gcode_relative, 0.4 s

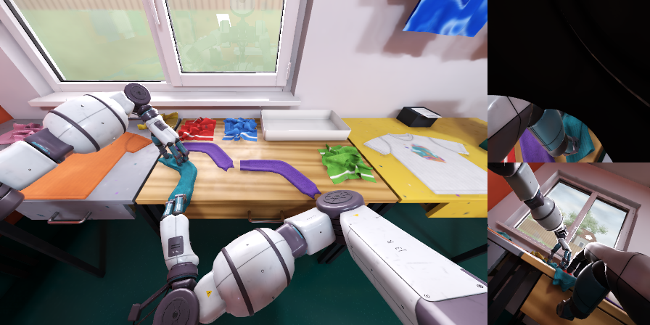R 534 200 752, 79 20 -58, 57 13 81, 70, tips 21 13 154, 30 103 155, 6 103 154. L 783 296 783, 0 0 -100, 46 89 0, 60, tips 21 -18 153, 30 -98 155, 6 -98 154. Base. Head 0 42. Camera 264 0 1224, 74 0 -67, 0 -100 0

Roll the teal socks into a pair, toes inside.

T1 G91 G1 X14.1 Y9.3 Z-1.4 A0.1 B-0.2 C-2.9 S69.8
T2 G91 G1 X0.0 Y0.0 Z0.0 A0.0 B0.0 C0.0 S60.7
T2 M100 (thumb) -0.1 -0.2 1.0
T2 M100 (middle) 0.0 0.1 1.0
